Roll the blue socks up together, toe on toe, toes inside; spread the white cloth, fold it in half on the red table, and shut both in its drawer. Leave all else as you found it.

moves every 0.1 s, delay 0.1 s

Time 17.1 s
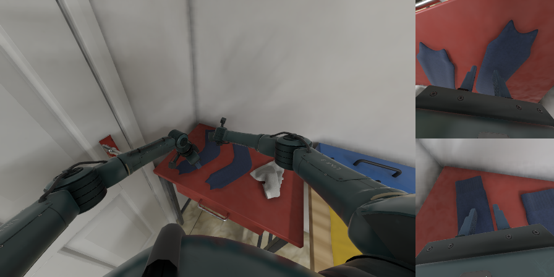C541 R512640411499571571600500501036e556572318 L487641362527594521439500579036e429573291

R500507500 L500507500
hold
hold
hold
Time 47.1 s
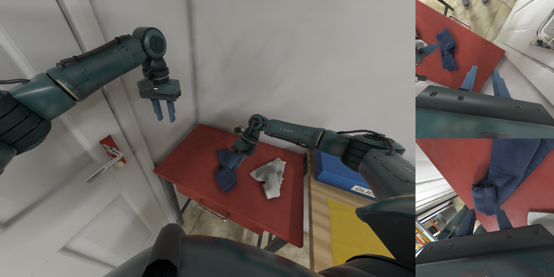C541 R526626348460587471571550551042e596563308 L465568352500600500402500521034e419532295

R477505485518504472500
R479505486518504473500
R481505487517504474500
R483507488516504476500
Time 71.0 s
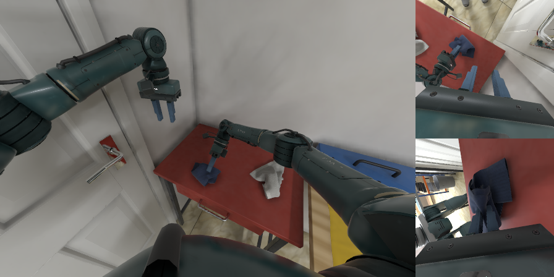C541 R498637351462576448520562576010e557570319 L465568352500600500402500521034e419532295

R496504503
R499502501500500500524
hold
hold
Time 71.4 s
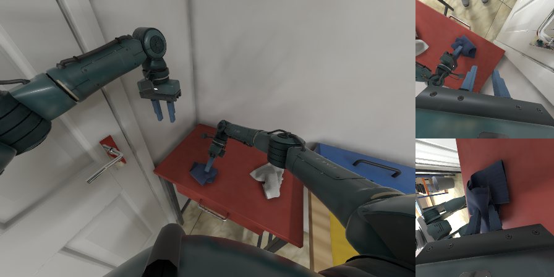C541 R497639352461576448520562576022e553570319 L465568352500600500402500521034e419532295

hold
hold
hold
R501495504501500500500
R503484513502500499500
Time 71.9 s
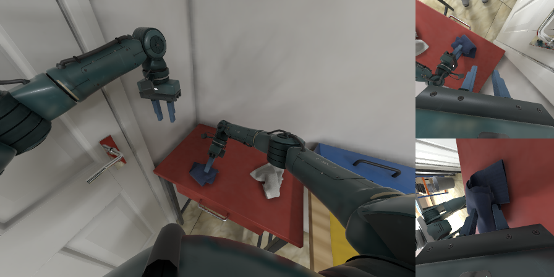C541 R497638352461576448520562576034e552570319 L465568352500600500402500521034e419532295

R506476516505500499503
R507474511509500498500
R510475504512500496500
R512477494513501494500
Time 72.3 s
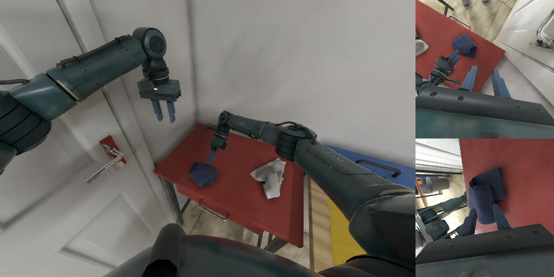C541 R500627357464584458522551583037e563563321 L465568352500600500402500521034e419532295

R515479486514502493500
R519482476513502491500
R524485464512504488500
R527487457511505486500
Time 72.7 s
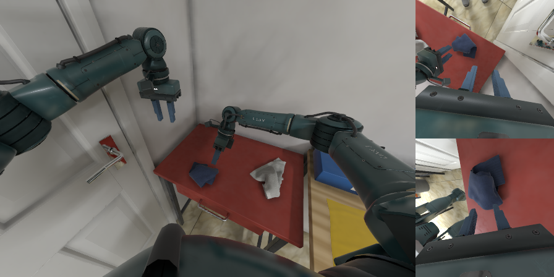C541 R507620350473593475530532590037e578556319 L465568352500600500402500521034e419532295

R528487455511506486500
R529487455511506486500
R529487455511505485500e522482489
R523489465508504488500e513486493
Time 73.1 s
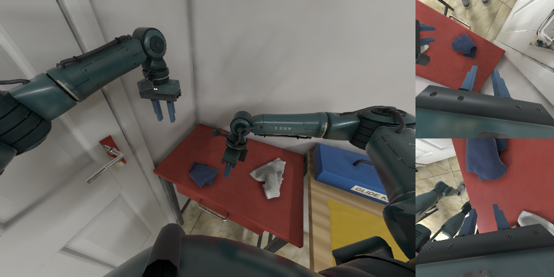C541 R520615331492599494543509590037e594548313 L465568352500600499402500521034e419532295

R511495483504502494500
hold
R500501500
hold
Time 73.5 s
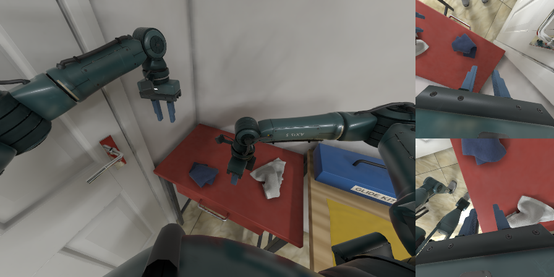C541 R524613325499600501545500589037e598544311 L465568352500600500402500521034e419532295

hold
B499500497
B497498488
B495496475
B492495462
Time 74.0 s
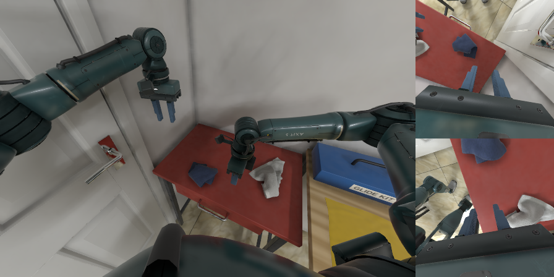C541 R524613325500600500545500589037e598544311 L465568352500600500402501521034e420532295

B489493451
B487492442
B486491435
B485490429
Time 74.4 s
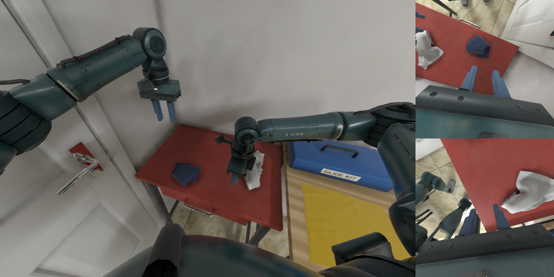C541 R524613325500600500545500589037e598544311 L465568352500600499402500521034e419532295

B484490424
B483490422
B483490423
B484490426
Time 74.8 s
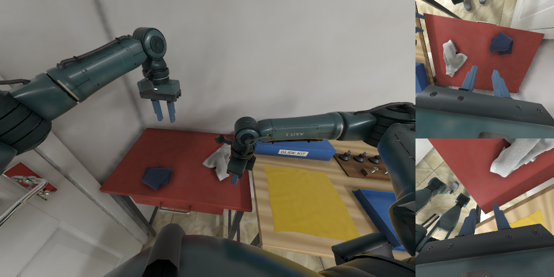C541 R524613325500600500545500589037e598544311 L465568352500600499402500521034e419532295

B485490430
B487491436
B489492444
B491494454
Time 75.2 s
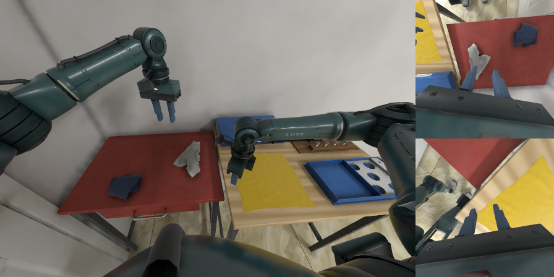C541 R524613325499600500545500589037e597544311 L465568352500600499402500521034e419532295

B493495466
B495497479
B498499491
hold
